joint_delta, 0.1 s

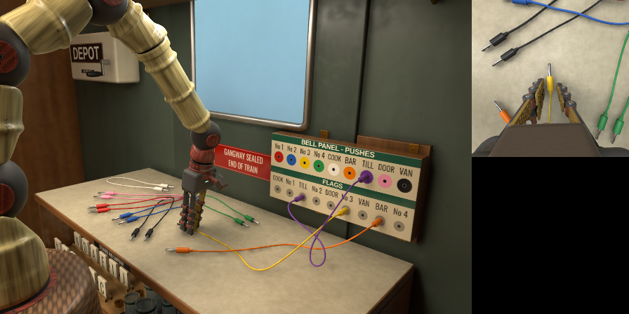R joints -21 10 39 96 19 39 -114, 478 234 25, -10 18 -98, 87 50 0, 28. Torso joints 190. Base. Camera 156 -710 486, 43 87 -25, 90 -44 1

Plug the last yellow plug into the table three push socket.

R501502504500507493491472 B500500500
